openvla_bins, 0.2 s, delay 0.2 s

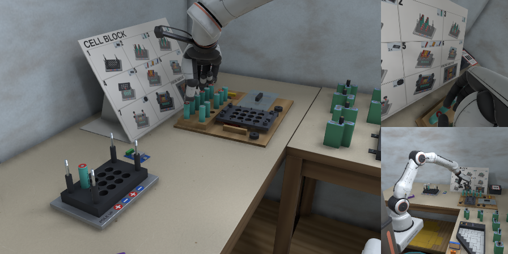R -7 -83 1039, -12 90 43, 1 -43 90, 6, tips 24 47 155, 25 86 157, 9 62 105, -14 57 94, -30 55 85. Base. Camera 469, 0 -90 -44

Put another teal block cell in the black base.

128 128 128 128 128 128 11 128 128 128 128 128 128 128 128 128 128 128 128 128 128 128 128 128 128
